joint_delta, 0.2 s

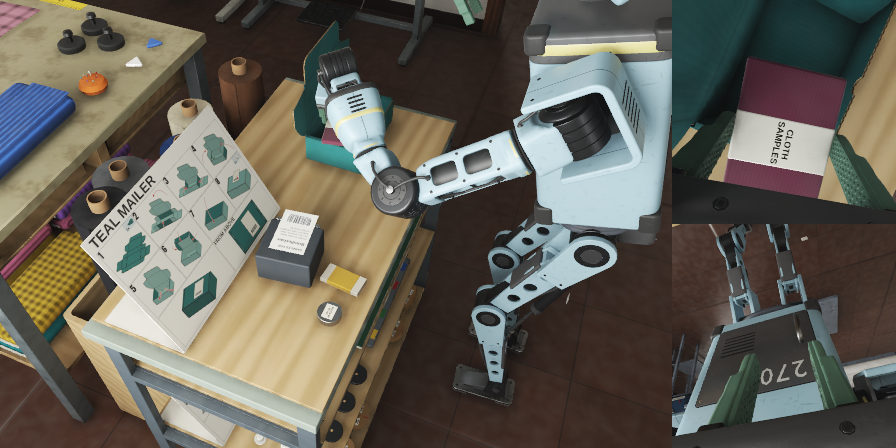R joints 122 30 -82 107 142 -102 91, 291 -93 1197, -55 3 -84, -7 -100 1, 43. L joints 68 20 -45 91 61 -98 -29, 524 82 957, 6 -33 -94, -98 -19 0, 84. Torso joints 480. Base. Camera 100 1165 1895, 25 -61 -75, -93 -38 0

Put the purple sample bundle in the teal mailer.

L533428466403494525428492 B500500500
